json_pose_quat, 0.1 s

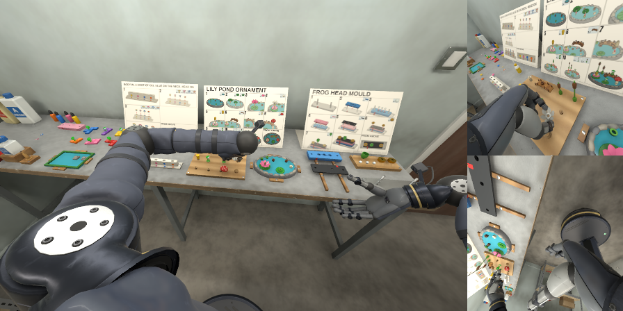R 557 -62 129, -21 98 -4, -9 -6 -99, 96, tips 15 -12 123, 21 106 124, 4 106 125, -13 107 122, -28 104 102. L 544 336 73, 34 -3 -94, -7 -100 0, 11, tips 15 -29 125, 15 -67 125, 6 -43 67, -10 -41 60, -22 -40 55. Base. Head 35 42. Camera 119 48 548, 61 43 -67, 57 -82 0
{"right": {"position": [0.557, -0.062, 0.129], "rotation": [0.684, -0.720, -0.040, 0.108], "gripper": 0.096, "thumb": [0.015, -0.012, 0.123], "index": [0.021, 0.106, 0.124], "middle": [0.004, 0.106, 0.125], "ring": [-0.013, 0.107, 0.122], "little": [-0.028, 0.104, 0.102]}, "left": {"position": [0.544, 0.336, 0.073], "rotation": [0.007, 0.985, -0.036, 0.171], "gripper": 0.011, "thumb": [0.015, -0.029, 0.125], "index": [0.015, -0.067, 0.125], "middle": [0.006, -0.043, 0.067], "ring": [-0.010, -0.041, 0.060], "little": [-0.022, -0.040, 0.055]}, "base": [0.000, 0.000, 0.000], "head": [0.611, 0.734]}

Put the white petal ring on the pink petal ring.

{"left": {"position": [0.574, 0.291, 0.077], "rotation": [0.004, 0.985, -0.025, 0.173], "gripper": 0.000, "thumb": [0.015, -0.033, 0.124], "index": [0.016, -0.061, 0.124], "middle": [0.006, -0.044, 0.066], "ring": [-0.010, -0.042, 0.059], "little": [-0.022, -0.040, 0.054]}}
